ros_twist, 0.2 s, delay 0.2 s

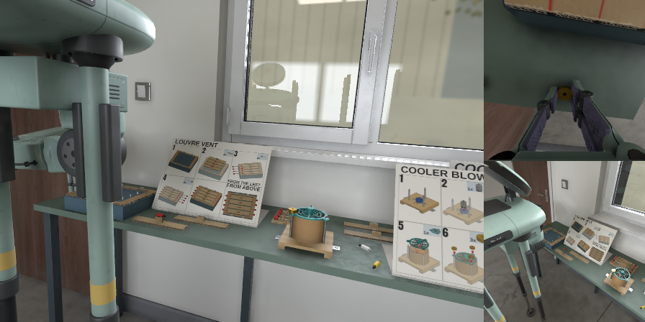R 598 470 756, 0 0 -100, -99 -14 0, 22. Base. Camera -302 -538 1114, 94 30 -16, 32 -95 6

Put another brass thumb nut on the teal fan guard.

twist: {linear: {x: 0.002, y: -0.049, z: 0.179}, angular: {x: 0.00, y: 0.00, z: 0.13}}
gripper: {position: 0.013}
cmd_vel: {linear: {x: 0.000, y: 0.000}, angular: {z: 0.00}}
